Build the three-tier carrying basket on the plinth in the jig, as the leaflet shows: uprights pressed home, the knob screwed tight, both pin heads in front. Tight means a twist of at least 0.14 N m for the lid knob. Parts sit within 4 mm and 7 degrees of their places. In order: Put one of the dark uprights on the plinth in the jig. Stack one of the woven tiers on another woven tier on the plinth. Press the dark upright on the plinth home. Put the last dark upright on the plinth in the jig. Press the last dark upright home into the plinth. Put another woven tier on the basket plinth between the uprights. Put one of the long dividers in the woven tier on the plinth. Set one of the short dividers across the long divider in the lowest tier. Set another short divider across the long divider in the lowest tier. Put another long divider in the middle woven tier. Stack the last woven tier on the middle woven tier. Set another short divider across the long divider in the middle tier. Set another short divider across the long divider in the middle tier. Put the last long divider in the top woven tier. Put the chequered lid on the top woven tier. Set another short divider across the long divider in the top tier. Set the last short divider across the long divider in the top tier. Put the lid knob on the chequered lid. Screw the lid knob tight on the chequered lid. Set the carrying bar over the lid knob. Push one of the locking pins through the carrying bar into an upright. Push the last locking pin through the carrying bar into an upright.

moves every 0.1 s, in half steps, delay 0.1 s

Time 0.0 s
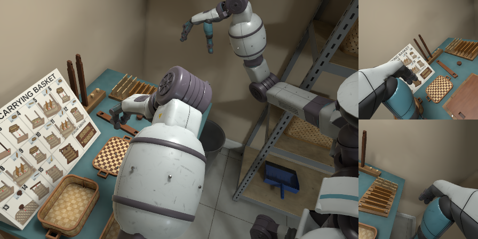C544 R536628503500600500417500556119t521486652i530630654m506630655e626663489 L489628364500600500583500444119t522514652i530370654m506370654e500625246

hold
B501501505
B504503519
B507507537
B509510553
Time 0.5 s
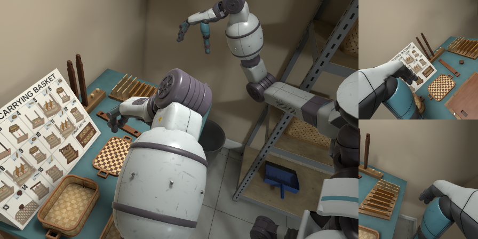C544 R532628501500600500416500554119t521486652i530630654m506630655e622663488 L488628361499600500584500446119t522514652i530370654m506370654e501625242

B511512562
B512512566
B511511562
B509509552
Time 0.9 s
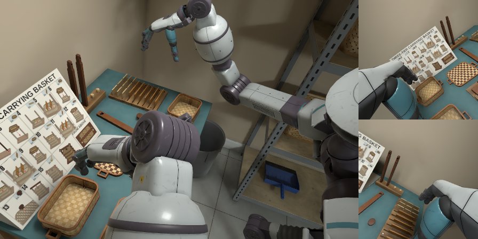C544 R493628470500600500407500537119t521486652i530630654m506630655e588663478 L477628324500600500593500463119t522514652i530370654m506370654e512625215

B507507537
B504504519
hold
hold
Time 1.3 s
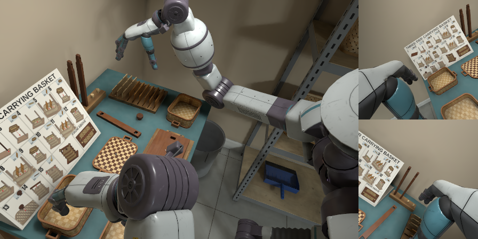C544 R476628453501600500404501528119t521486652i530630654m506630655e567663468 L475628306500600501596500472119t522514652i530370654m506370654e522625197

hold
hold
hold
hold
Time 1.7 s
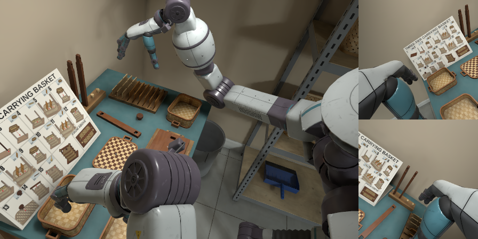C544 R477628454500600500404500528119t521486652i530630654m506630655e568663468 L475628307500600500596500472119t522514652i530370654m506370654e522625198

hold
hold
Li500499500
Lt500506498i500493497m500496498
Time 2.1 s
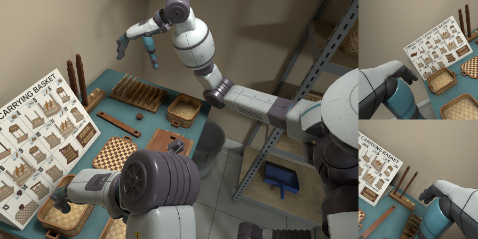C544 R477628454500600500404500528119t521486652i530630654m506630655e567663468 L475628307500600500596500472119t522514652i530370654m506370654e522625198

Lt498515493i500482490m500489493
Lt503525484i500475483m500478485
Lt505524481i500476481m500477483
Lt501514487i500486486m500486488
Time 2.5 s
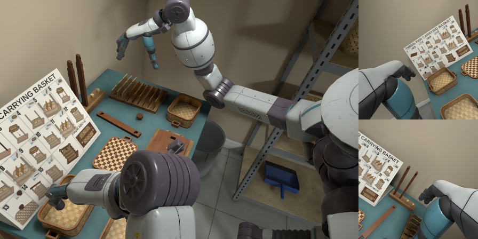C544 R477628454500600500404500528119t521486652i530630654m506630655e567663468 L475628307500600500596500472119t523534641i530351643m506353644e522625198

Lt498507492i500492490m500491491
Lt497503497i500497496m500495495
Lt498501498
Rt500502501i500498501m500498500 L498502502t499497502i500504504m500503504
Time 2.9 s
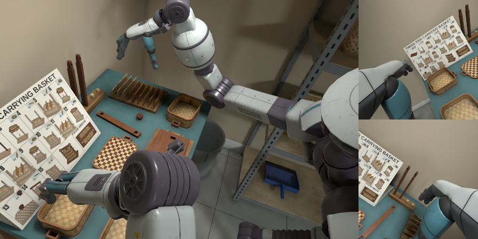C544 R477628454500600500404500528119t521486652i530630654m506630655e567663468 L475628307500600500596500472119t522544631i530341631m506341632e522625198

R498500500502496500500t500505501i500494501m500494500e507494509 L493508507t500493506i500507507m500507507
R494502497506492503500t500508501i500492501m500491500e517488519 L485518516t500491509i500510509m500510509
R490502498509486506500t500510501i500491500m500490500e526484526 L473532528t500489509i500511509m500511509
R486502496513482508500t500511500i500491500m500489500e531480531 L459544538t500489509i500511509m500511509
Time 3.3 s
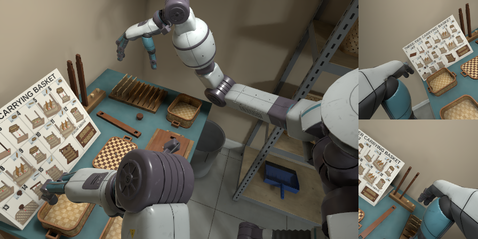C544 R476628454499600503403498524108t522493653i530622655m506623654e569662470 L473631310500600500596500472119t521537637i530349639m506349640e520625199

R481504495515476508500t500511500i500490500m500489500e531480531 L449556551t500490506i500511508m500511508
R479504493518472511500t500510500i500490500m500489500e525492520 L440562555500498500500i500508506
R477506492518470511500t500510500i500489500m500490500e518504511 L438568559t500496502i500506504m500506504
R477506492518470511500t500511500i500489500m500490500 L438570561t500497502i500504503m500504503
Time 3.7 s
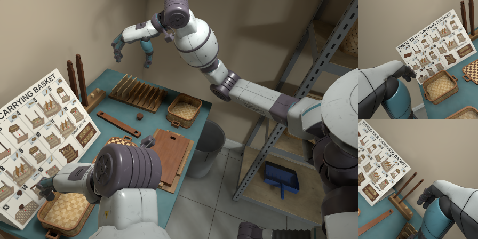C544 R473628453492599513401491508085t522505653i530610655m506610654e575658475 L463641318501600500596499472119t521526645i530360648m506360649e514631207

R479506493520470511500t500510500i500489500m500489500 L439570561t500496502i500503501
R479506493520470511500t500510500i500490500m500489500 L440566559501498504500t500498501i500503501m500502501
R479506493518470511500t500509500i500490500m500489500 L442560556t500496501i500506502m500504501
R477506492518470511500t500509500i500489500m500489500 L450556549t500501500i500499500m500500499e481522542
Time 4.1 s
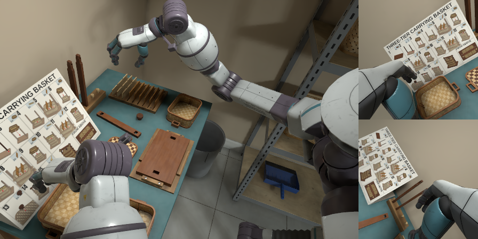C544 R467630451479594526403484481055t522520653i530595655m506595655e577660477 L448657332500600500596500473119t521521648i530366651m506364652e507638219

R477506494520470511500t500509500i500489500m500489500 L459546540t500500501
R477506494520470511500t500510500i500494500m500490500 L469534529t500500501i500497499m500498499
R477506494518470511500t500510500i500494500m500495500 L478522521
R476506496519470509500t500500499m500499500 L488514512
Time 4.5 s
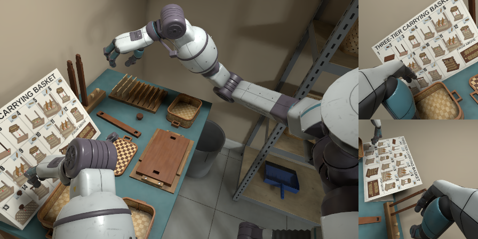C544 R461631450465588533412481458031t522531654i530583655m506582655e579661477 L440666340500600500596500473119t521520649i530365651m506364651e503642227

R476508496521470509500t501509498i500490498m500496499
R474508496520470511500t500501500i500498500m500498500
R472508496520470511500t500503501 L500498500
R470506495520470511500t500503499i500499499m500498499
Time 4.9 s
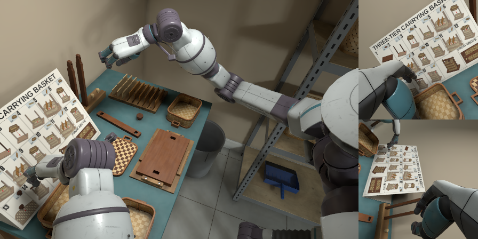C544 R455632449451579536425482436021t522536653i530577654m506579654e581662478 L439667341499600500596501474119t521520649i530364651m506364651e503643229

R466506495520470511500t499501500i500501500m500501500
R464508494519470509500m500501500
R464508494519470509500
R466508497521470509500
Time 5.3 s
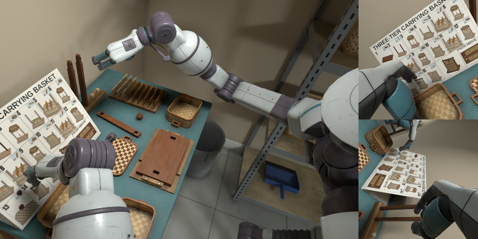C544 R447633448437570535442488419021t521537653i530578655m506579654e580663477 L439667341499600500596501474119t521520649i530364651m506364651e503643229

R470508497519472509500
R474508498517476509500
R478506498513480508500
R482504497509484506500
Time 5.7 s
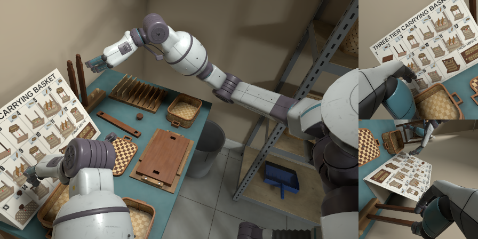C544 R441634447426560530460496409022t521537653i530579655m506579654e578662476 L439667341499600500596501474119t521520649i530364651m506364651e503643229

R488504498506490503500
R494502499504494501500
R498500500502498500500
hold
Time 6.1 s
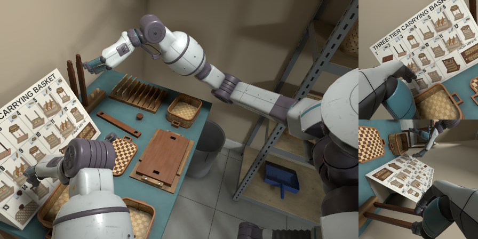C544 R438635447423558527466499406022t521537653i530579655m506579654e577662475 L439667341499600500596501474119t521520649i530364651m506364651e503643229

R500500500
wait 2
R500502500 L500502500
hold
Re504496499 Le502490500
Re507492497 Le504486499
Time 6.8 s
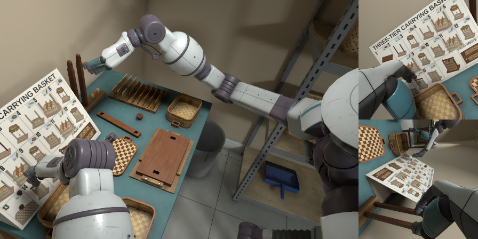C544 R438635447423558528466500406022t521537653i530579655m506579654e577662475 L439667341499600500596501474119t521520649i530364651m506364651e503644229

Re509490497 L500500500e504486499
Re509490497 Le504488499
Re511488498 Le506486499
R500502500e511486498 Le506484499
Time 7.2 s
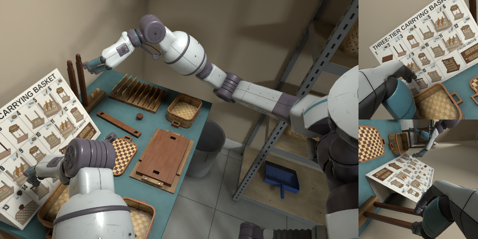C544 R438634447423557528466499406022t521537653i530579655m506579654e579660475 L439667341499600500596501474119t521520649i530364651m506364651e504641228

R500504500e513484496 Le506482499
Re513482496 Le508480499
Re513480496 L500502500e509478497
Re513480496 Le509476497
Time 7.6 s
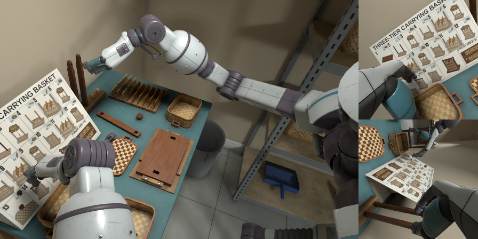C544 R438635447423557528466499406022t521537653i530579655m506579654e581657474 L439667341499600500596501474119t521520649i530364651m506364651e505637228

Re513478494 Le508476499
R500502500e515476494 L500502500e510474500
Re515476494 Le510472500
Re515476494 Le510472500
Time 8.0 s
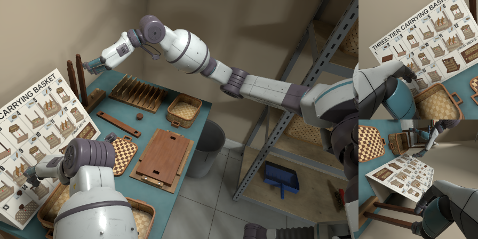C544 R438635447423557528466499406022t521537653i530579655m506579654e584652473 L439668341499600500596501474119t521520649i530364651m506364651e507631228

R500504500e513474494 L502502500500500498500e510474500
Re513474494 Le510474502
Re513474492 Le510474500
Re513472492 Le512472500
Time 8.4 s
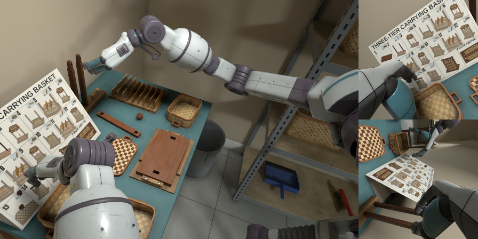C544 R438635447423558528466499406022t521537653i530579655m506579654e587647472 L439668341500600500596500473119t521520649i530364651m506364651e509626228

Re513470492 Le512468502
Re514470490 Le512468502
Re514468490 Le514468502
R500502500e514466488 Le514466504
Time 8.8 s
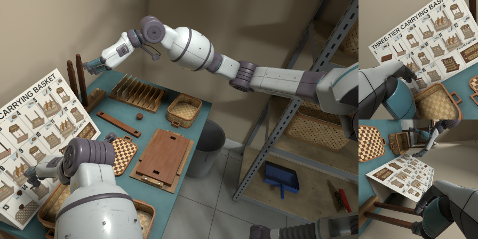C544 R438635447423557528466499406022t521537653i530579655m506579654e590641470 L439668341500600500596500473119t521520649i530364651m506364651e512619228

Re514464488 Le514464504
Re512464486 Le515464506
Re513462484 Le515462506
R500498500e511460482 Le517460509
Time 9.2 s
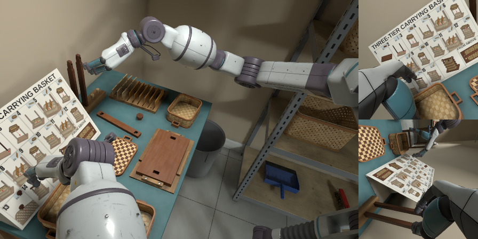C544 R438635447423557528466499406022t521537653i530579655m506579654e593633467 L439668341500600500596500473119t521520649i530364651m506364651e515611229

Re511464484 L500500500e515464508
R502500500e508470485 Le513472506
Re506478487 Le511478506
R500496500e504478488 L500496500e509480506
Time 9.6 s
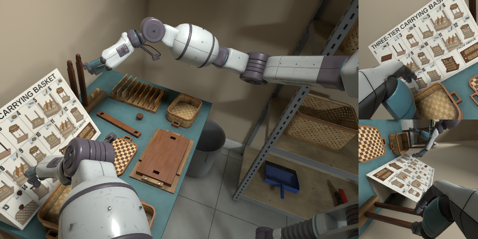C544 R438635447423558528466499406022t521537653i530579655m506579654e595626464 L439668341500600500596500473119t521520649i530364651m506364651e518604231

R498492500e501480492 L498492500e509482506
Re501484492 Le508488503
L500496500
R500494500
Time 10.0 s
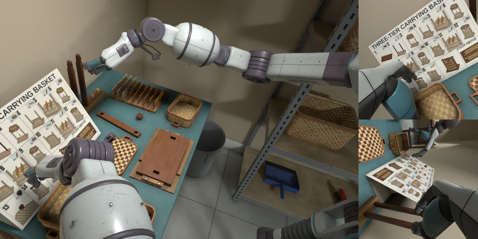C544 R438635447423558528466499406022t521537653i530579655m506579654e596622462 L439668341500600500596500473119t521520649i530364651m506364651e520600233

hold
hold
L498494500
R500496500
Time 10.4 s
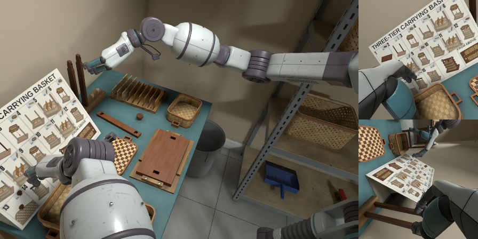C544 R438635447423558528466499406022t521537653i530579655m506579654e596622462 L439667341500600500596500473119t521520649i530364651m506364651e520600233

hold
Re499500494
Re494518477
Re488536460
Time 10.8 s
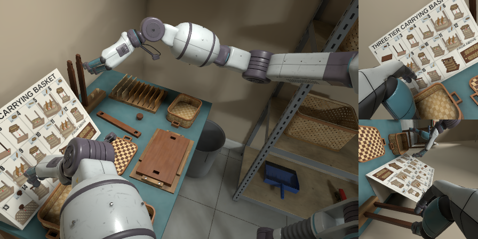C544 R438634447423557528466499406022t521537653i530579655m506579654e596622461 L439667341500600500596500473119t521520649i530364651m506364651e520600233

Re486548451
Re484546449
Re480540446
Re479538444
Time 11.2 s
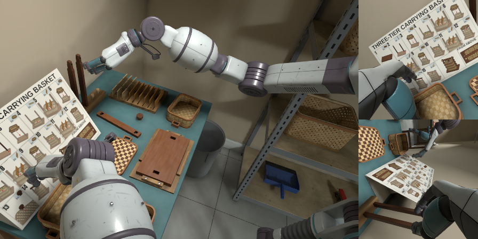C544 R438635447423558527466499406022t521537653i530579655m506579654e594630452 L439667341500600500596500473119t521520649i530364651m506364651e520600233

Re477536442
R500500500e475532439
Re474528437
Re476520448
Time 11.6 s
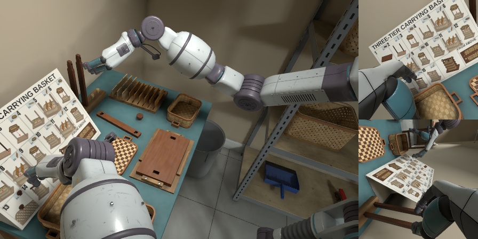C544 R438635447423557527466499406022t521537653i530579655m506579654e589638439 L439667341500600500596500473119t521520649i530364651m506364651e520600233

hold
R500500500
hold
hold
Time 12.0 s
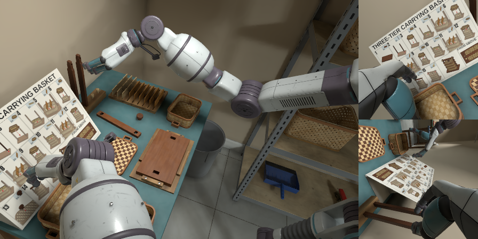C544 R438634447423557528466499406022t521537653i530579655m506579654e586641433 L439667341500600500596500473119t521520649i530364651m506364651e520600233

hold
R492500497500500498500
R485502495501500496500
R472512499
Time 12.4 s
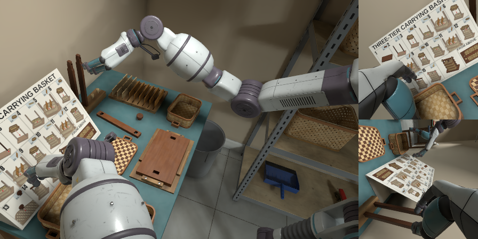C544 R437635447423558528466500406022t521537653i530579655m506579654e586640433 L439667341500600500596500473119t521520649i530364651m506364651e520600233

R464522508
R461526514
R463526514
R468522511
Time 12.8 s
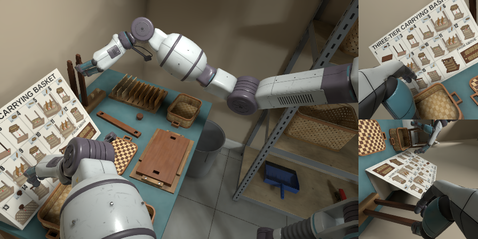C544 R430640449424559528466500406022t521537653i530579655m506579654e581636432 L439667341500600500596500473119t521520649i530364651m506364651e520600233

R472522510
R478514509
R485512506
R485512506m499501501
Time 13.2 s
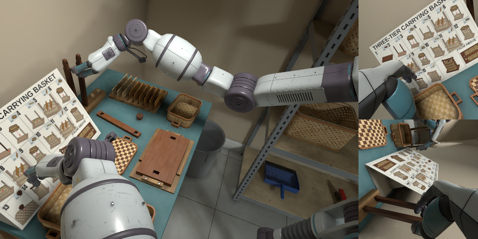C544 R426643450423558527467500406021t521537653i530579655m506578653e577633431 L440667341500600500596500473119t521520649i530364651m506364651e520600233

hold
Rm499501501
hold
hold
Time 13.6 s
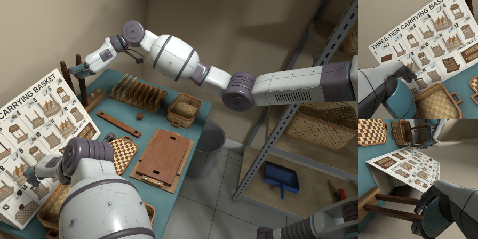C544 R423645451424559528466500406022t521537653i530579655m505579655e575632430 L439668341500600500596500473119t521520649i530364651m506364651e520600233

Rm501500500
R502500500
R502500500
R502498500
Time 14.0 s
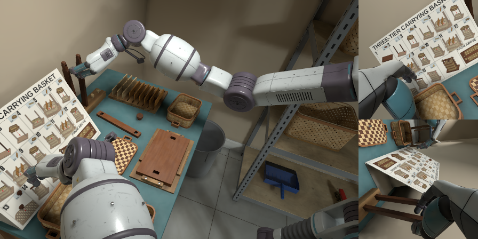C544 R424644451424559528466500406022t521537653i530579655m506579655e576632430 L439667341500600500596500473119t521520649i530364651m506364651e520600233

hold
hold
hold
Rt500502500i500498500m500498500
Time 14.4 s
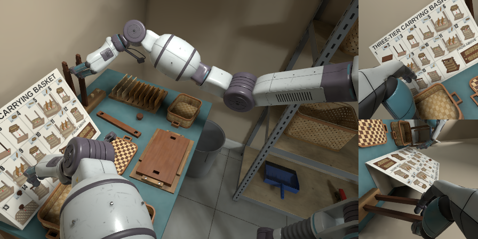C544 R424643451424559528466500406022t521537653i530579655m506579655e576632431 L439667341500600500596500473119t521520649i530364651m506364651e520600233

Rt500505500i500495500m500495500
Ri500495500m500495500
Rt500504500i500495500m500494500
Rt500504500i500495500m500495500
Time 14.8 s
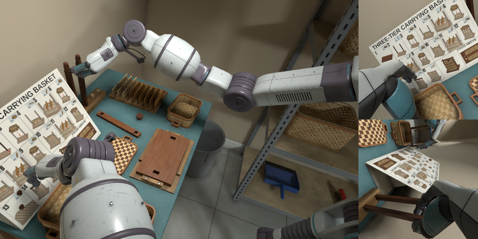C544 R424644451424559528466500406014t521541653i530575655m506575655e576632431 L439667341500600500596500473119t521520649i530364651m506364651e520600233

Rt500504500i500494500m500494500
Rt500501499i500499499m500499499
Rt501507498i500496498m500498498
Rt501513496i500493497m500497498
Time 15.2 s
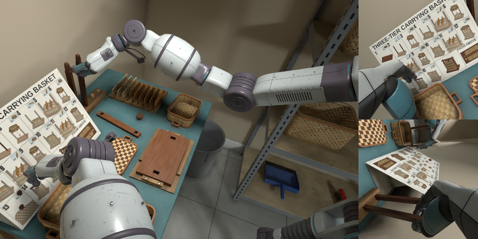C544 R424644451424559528466500406009t521541654i530571655m506571655e576632431 L439667341500600500596500473119t521520649i530364651m506364651e520600233

Rt501516495i500491497m500495498
R500496500 L500502500
R500486500i499490497m500494498 L500508500500498502500
R500472500 L500520498
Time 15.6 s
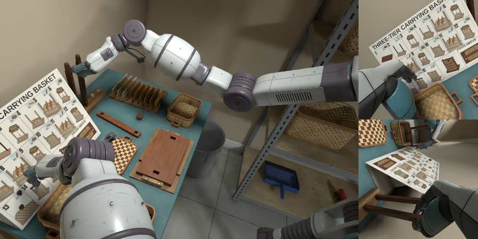C544 R424643451424559528466500406007t522544653i530571655m506571655e576632431 L439668341500600500596500474119t521520649i530364651m506364651e520600233

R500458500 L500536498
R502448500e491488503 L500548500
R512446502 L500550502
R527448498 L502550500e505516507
